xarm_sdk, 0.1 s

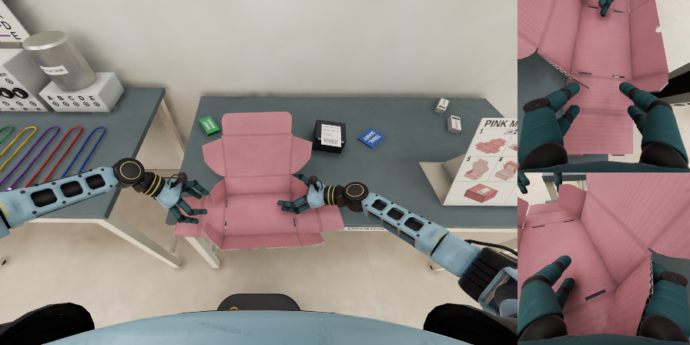R 477 -101 831, 33 82 -47, 93 -36 3, 88, tips 19 -52 131, 19 52 131, -19 51 131, -19 -53 131. L 407 185 876, -3 -66 -75, -99 -9 11, 53, tips 20 29 132, 19 -40 131, -19 -44 131, -19 44 131. Base. Head 0 55. Camera 123 1 1462, 57 0 -82, 0 -100 0
right.set_servo_cartesian([477.3, -101.0, 831.4, 175.9, -62.1, 72.8])
right.set_gripper_position(668)
right.move_thumb(18.6, -52.2, 131.4)
right.move_index(18.6, 51.8, 131.5)
right.move_middle(-18.6, 51.4, 131.5)
right.move_ring(-18.6, -52.5, 131.2)
left.set_servo_cartesian([406.7, 185.3, 875.5, 171.3, -40.4, -79.3])
left.set_gripper_position(401)
left.move_thumb(19.7, 28.6, 131.8)
left.move_index(18.6, -40.3, 131.0)
left.move_middle(-18.6, -44.5, 130.8)
left.move_ring(-18.6, 44.4, 130.9)
base.move(0.0, 0.0, 0.0)
head.move(0.1, 55.0)

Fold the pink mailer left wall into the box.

right.set_servo_cartesian([474.0, -99.4, 820.1, 170.3, -61.0, 78.2])
right.set_gripper_position(554)
right.move_thumb(18.6, -52.4, 131.4)
right.move_index(18.6, 45.9, 132.2)
right.move_middle(-18.6, 51.3, 131.4)
right.move_ring(-18.6, -53.3, 131.5)
left.set_servo_cartesian([374.9, 220.6, 865.8, 184.1, -36.6, -82.9])
left.set_gripper_position(426)
left.move_thumb(19.5, 28.5, 131.3)
left.move_index(18.6, -43.8, 130.5)
left.move_middle(-18.6, -44.4, 130.8)
left.move_ring(-18.6, 44.1, 130.9)
base.move(0.0, -0.2, 0.0)
head.move(0.2, 54.9)
